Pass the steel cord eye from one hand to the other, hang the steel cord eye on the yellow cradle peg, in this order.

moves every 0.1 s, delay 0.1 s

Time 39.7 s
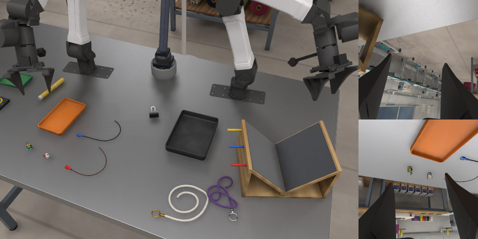C547 R386668437506586449596510528075 L614665430529578445589499545075

hold
R501497499 L501492497
R503492497500499499500 L503480493501500501500
R504486492499499498500 L506467481503501502500
R507481486497498497500 L507459465504502503493
R510482481496496496500 L502460451505504504500
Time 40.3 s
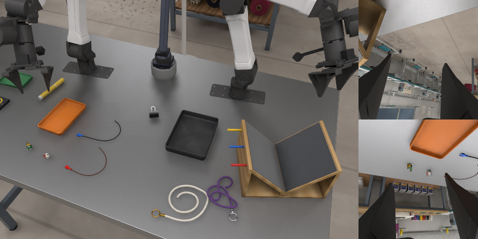C547 R387664435508585447595509529075 L616655423526580446590500543068

R512485480497495495497 L496467445506504504494
R513487478497495495500 L489476442506504504500
R514488476495496495500 L483483441506503503494
R515488475495495495500 L476489439506503502500
R515488475495495495500 L471494440506503501494
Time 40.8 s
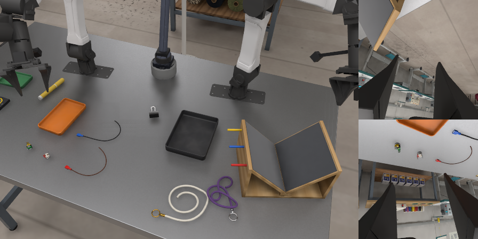C547 R391659426516581443594506535072 L612643397520585451593500538056

R515489475495495495500 L466498443506503501500
R515490476495495495500 L462501446506503500494
R516490475495494495500 L457504449505503499500
R516490475495494495497 L454508453505503499494
R517490475495494494500 L450512456505502499500
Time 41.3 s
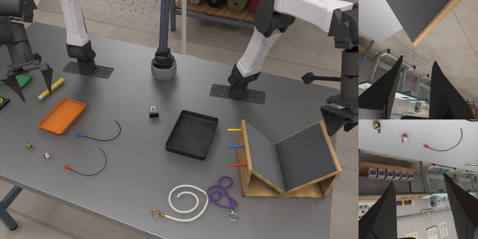C547 R398655416527576440591501542072 L593643369517588456595497532038

R518490476495495494500 L447515460504502498495
R519491476495494495500 L444518465504502497500
R520492477495494495500 L442519469504502497494
R520492477495494495500 L441522472504502497500
R520492477495494494497 L441525477504502497494
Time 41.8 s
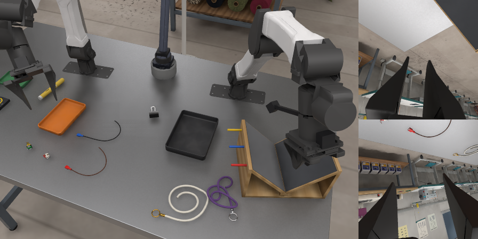C547 R407652406539569439586497551069 L563651349519589459596492527027

R521492477495494494500 L441529483504502496500
R521493478496494494500 L441532488505501495500
R522493480496493495500 L445537494506501495500
R523494480496493495500 L449544498507501494500
R521494482496494495500 L462548505508500494500
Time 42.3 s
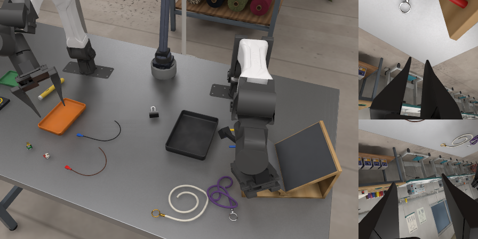C547 R416649398550562440580493560066 L536667344523591465596484523021

R518495484497495495500 L477548507509499494500
R514495487497496496500 L491540509508498496500
R511496489498496497500 L502533508508497497500
R508497492498497498500 L507523507
hold
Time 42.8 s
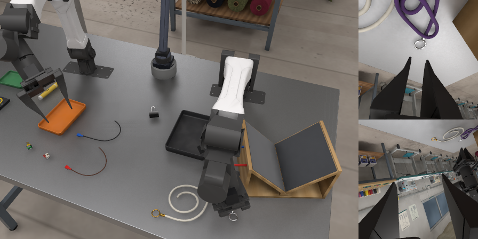C547 R421648393556558442576491564066 L530682347528593475595477523021

R504498496 L504510502
hold
hold
L506503498499498498500
L509503497496497498500
L512508497495497498500
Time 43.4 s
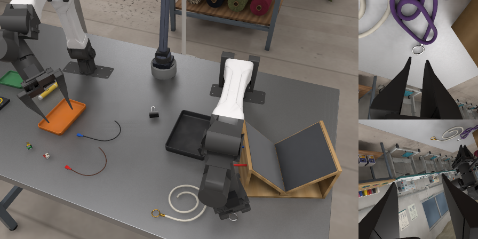C547 R421648393556558441576491564066 L532685347530592476594476524021

L512510499495497498500
L510508497495497498500
L506503497
L503499497
L502498499
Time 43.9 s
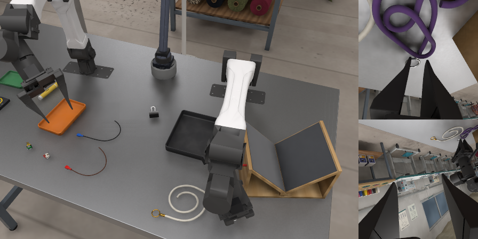C547 R421648393556558441576491564066 L535692347532591474593475527021

L501499500
L502499502
L502500502497499499500
L502501502498500499479
L502502502
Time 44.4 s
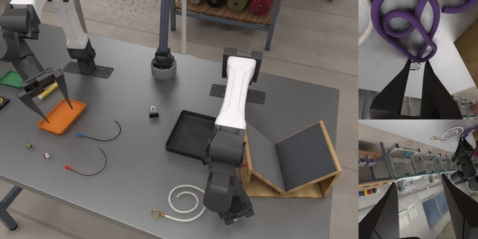C547 R421648393556558441576491564066 L534693348532590472593476528010

hold
L503501502500499499500
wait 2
L501502502500500499510
L501503502500499499507
L502504502500499499500
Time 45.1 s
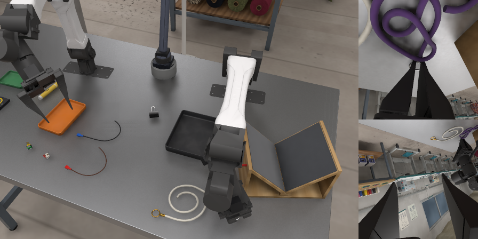C547 R421648393557558441576491564066 L534694348532590472593476527016

L502504501500499499484
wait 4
L501504502
hold
hold
R507497495499498498500 L500493500500500500500
R512496493499496497497 L497481498500501501500
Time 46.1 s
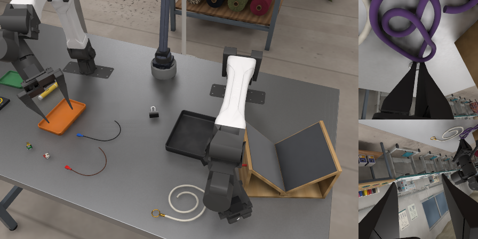C547 R421648393557558442576491564066 L534693347532590471593476528006

R517494490499493496500 L494461495498503503500
R521493488499491495500 L491446492495505506500
R525491487498489493500 L483438496494510511500
R529491487498488493500 L477433500494515516500
R532491487498487492500 L470436502492520520500
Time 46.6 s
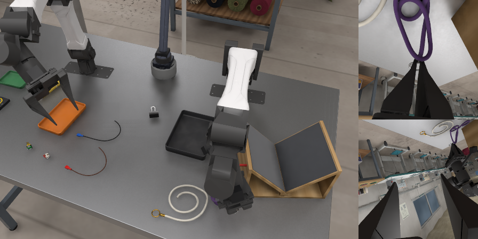C547 R430645388568552448567487574063 L530676346521592467597485520006

R534492488498487492497 L467444504489524521500
R534493489498487492500 L467452506488526521500
R535493490498487492500 L468459508488526520500
R535493490498487492500 L469466509487526519500
R537493490498487492497 L470470512486527518500
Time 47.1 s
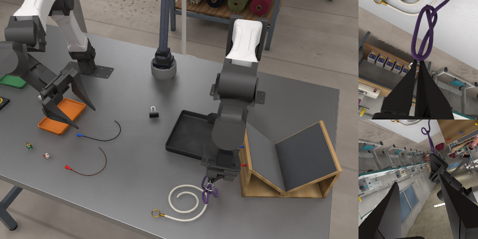C547 R445640383583540461549484586060 L514655349473586456596519479006

R537493492498487492500 L472472515484527517500
R537493494497487492500 L474472517483527516500
R536494495497487492500 L476473520481526516500
R536496497498487492500 L478474523480526516500
R537498499498487493500 L481478527480526515500
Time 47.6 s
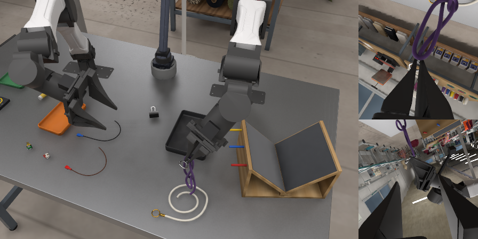C547 R461637380593528478528483595057 L501646357433562459569531435006

R537499501498488494496 L483481530479525514500
R537500502499489494500 L485485535478525514500
R536501502499489494500 L488487538478524514500
R531502502499491496500 L491490535480521512500
R526502502499494497500 L494493531483517510500
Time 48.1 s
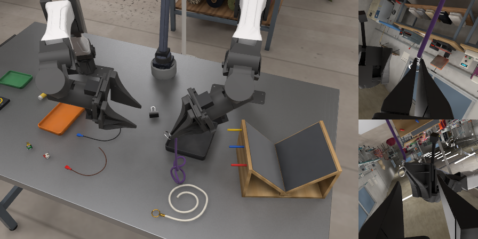C547 R476636381598519493510483598053 L493641371410536475533519408006

R519503500 L497495523487512508500
R514505498500499500500 L499496517491508506500
R509508498 L500495510494505503500
hold
hold
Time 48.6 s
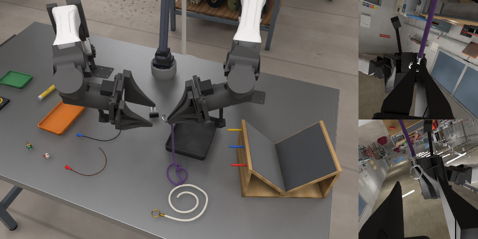C547 R484636381598517497505484599053 L491641381403523488514505401006

hold
hold
hold
hold
hold
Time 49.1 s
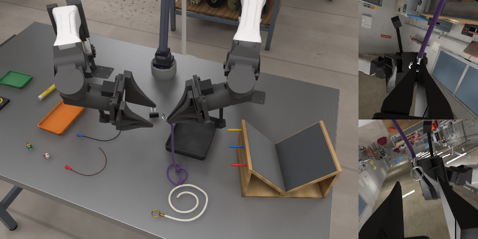C547 R484636381598517497505484599053 L491641381403523488514505401006

hold
hold
hold
hold
hold
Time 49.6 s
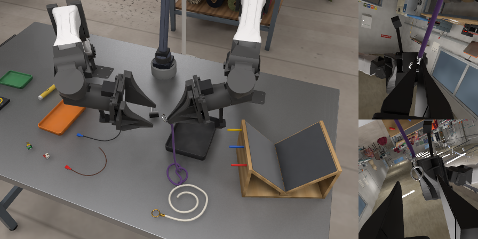C547 R484636381598517497505484599053 L491641381403523488514505401006

hold
hold
hold
hold
hold
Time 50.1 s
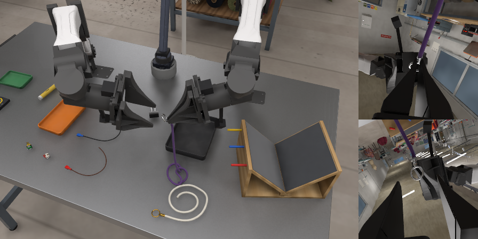C547 R484636381598517497505484599053 L491641381403523488514505401006

hold
hold
R508507499500498500500
R513509500498495499491
R518510501497493499500
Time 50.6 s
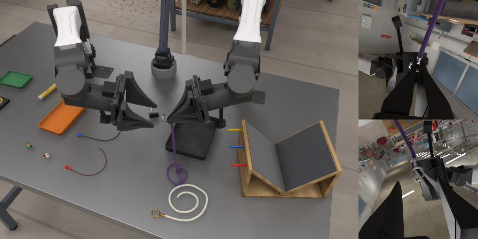C547 R486637381599517499503486599048 L491641381403523488514505401006

R520508500497493500491
R518506498497495500500
R514506498499498500500
R511507499
R509507499500500500477
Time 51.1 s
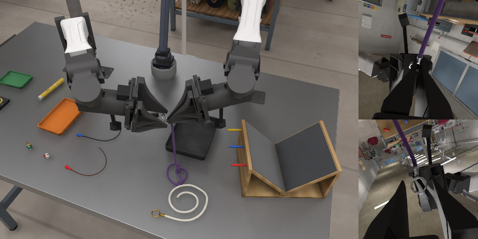C547 R493638380599517504497490599039 L492641381403523488514505401006

hold
hold
hold
R504507499501500501492
hold
hold
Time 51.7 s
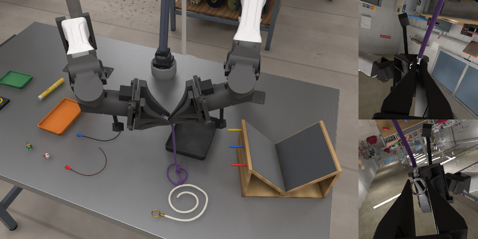C547 R493638380599516504497491600022 L492641381404523487514505401006

hold
R503506499 L500495503499501501510
L502495502499501501507
R503506500 L513491501498500501500
R504506499500501501500 L525484501498499501500
R511506501494502503500 L539473497498495501500
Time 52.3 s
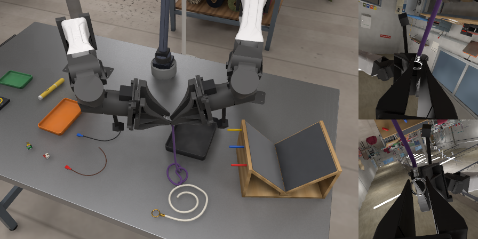C547 R493638380599516504497491600022 L496640381404523486515505401013

R519506504488504505500 L548461495497492501511
R529510509481505508500 L550453497496490501500
R536512513475506511500 L549450500497489501514
R539514517472506512500 L546449504497488501500
R537514519471505512500 L543449507498487501506
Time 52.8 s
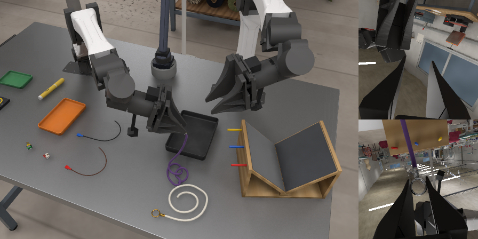C547 R507651384594533490504517598022 L520622378408523469533504406036

R535517520473505512500 L537454510498488501500
R534521520475504511500 L530461511498491501503
R531526517483503509500 L520471510498494501500
R528528512490502507500 L513478508498496500500
R526514506493501502500 L506488505498498500500
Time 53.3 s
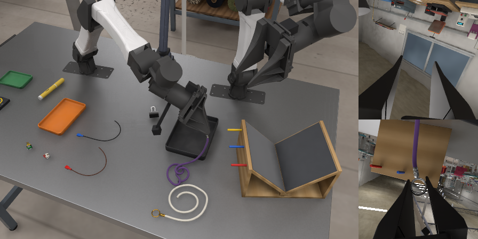C547 R523665393585545473503547588022 L534607381414522454548504412045

R521507500 L502492504
R514504498498500499500
hold
L500495502
hold
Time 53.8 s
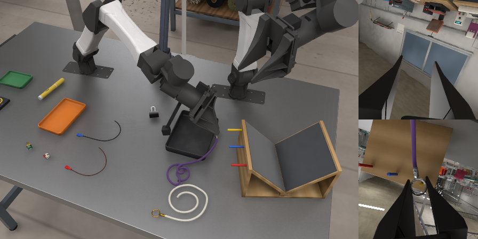C547 R528666394586543472503550587022 L534607381414522454548504412045

hold
R508505499500501500500
R512506500501501501500
R517504500
R520502499
R521502499
R521503500
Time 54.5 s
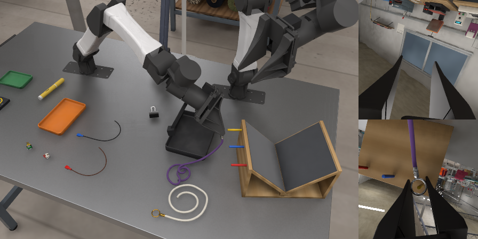C547 R534666393585544472503549587022 L534607381414522454548504412045

R521505500
R520506500
R517507501
R514507501
R510507501
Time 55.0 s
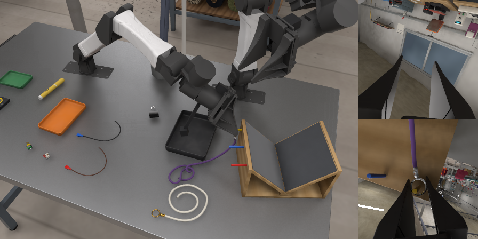C547 R542666393585544472504550587022 L534607381414522454548504412045

hold
hold
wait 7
R503508502501500501524
R501508503
R496499503500500500500
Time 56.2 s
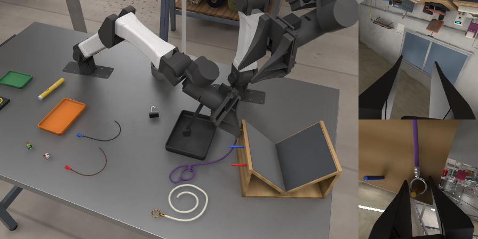C547 R543666392585543471504550586046 L534607381414522454548504413045

R488491504500499499500
R479484507499499499500
R472475506
R466466505498500498500
R462460505498500498500
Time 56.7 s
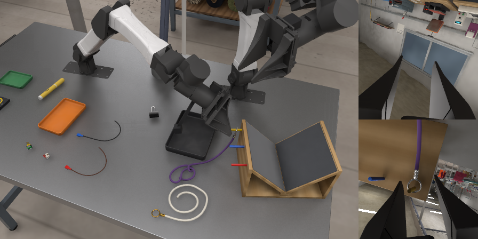C547 R532665395584546472503548588046 L534607381414522454548504413045

R463457506
R467458508
R476461507499499499500
R483466505499499499500
R490478503
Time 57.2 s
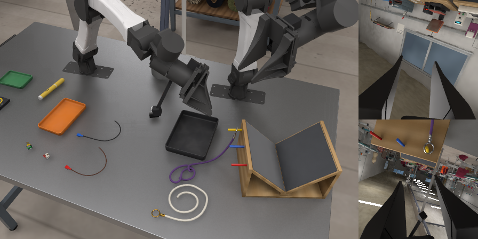C547 R520648397586542470505551586046 L534607381414522454548504413045

R494485501
hold
R498484500
hold
hold
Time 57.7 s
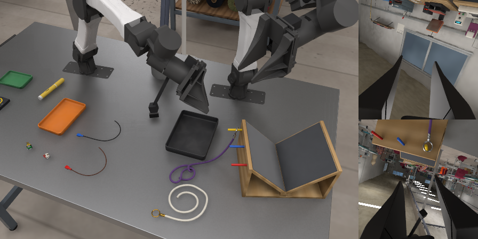C547 R519647398585544471504549587046 L534607381414522454548504413045

hold
hold
hold
hold
hold
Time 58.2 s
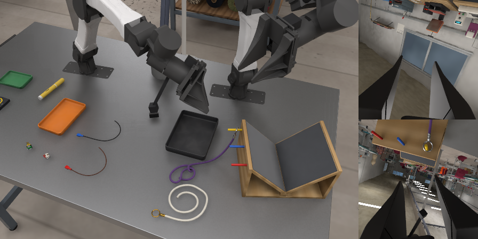C547 R519647398585544471504549587046 L534607381414522454548504413045

done
